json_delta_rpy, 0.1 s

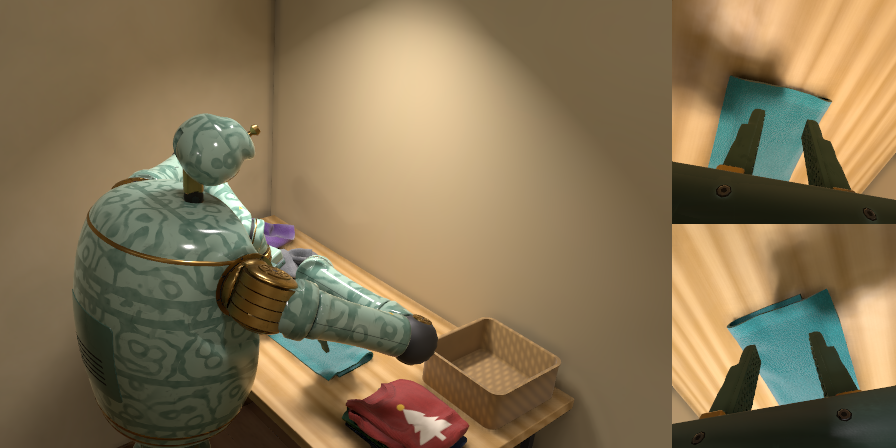R 392 -77 93, 33 -1 -94, -93 16 -33, 46. L 390 171 97, 36 1 -93, 92 15 35, 35. Base. Camera -548 -1109 1041, 60 68 -42, 76 -64 6

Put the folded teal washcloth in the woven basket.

{"right": {"position": {"x": 2.6, "y": 4.4, "z": 6.0}, "rotation": {"roll": 1.0, "pitch": 1.4, "yaw": -3.5}}, "left": {"position": {"x": 4.5, "y": 7.2, "z": 9.5}, "rotation": {"roll": -0.7, "pitch": 1.5, "yaw": 2.2}}}
